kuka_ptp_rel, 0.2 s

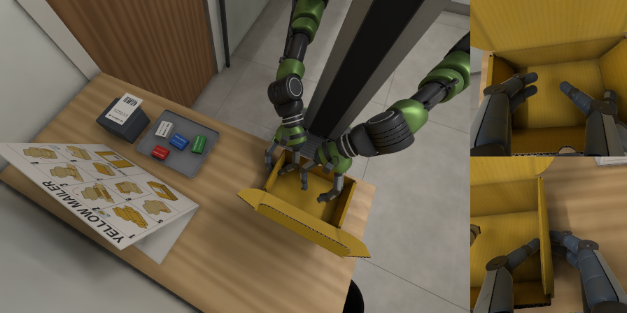R joints -11 -15 97 49 -42 59, 514 -106 28, 72 -3 -69, -2 -100 2, 10, tips 0 -19 143, 12 7 146, -12 9 142. L joints -22 -4 98 30 -58 79, 537 20 62, 62 2 -79, -16 -98 -15, 34, tips 0 26 145, 12 -25 147, -12 -25 147. Torso joints 718. Base. Camera 772 -70 670, -34 -24 -91, -49 87 -5

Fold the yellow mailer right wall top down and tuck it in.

R: PTP_REL {A1 0.07, A2 0.07, A3 -0.09, A4 0.06, A5 -0.06, A6 -0.07}
R: GRIP(0.0)
L: PTP_REL {A1 3.95, A2 -0.54, A3 2.59, A4 6.67, A5 -8.63, A6 -18.35}
L: GRIP(26.2)
L: SET_thumb({thumb_x 0.0, thumb_y -3.3, thumb_z 0.0})
L: SET_index({index_x 0.0, index_y 2.9, index_z 0.0})
L: SET_middle({middle_x 0.0, middle_y 2.9, middle_z 0.0})
